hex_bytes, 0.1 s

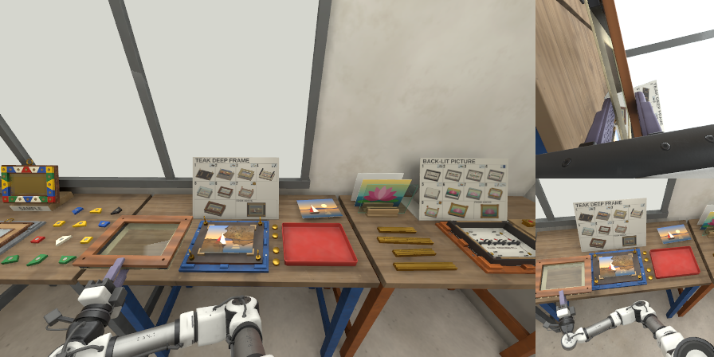R -445 523 356, -16 -1 99, -1 -100 -1, 29. Base. Camera 629, 0 51 86, 100 0 0

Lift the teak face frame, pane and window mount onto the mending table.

8827C17ED800800800D95800800800
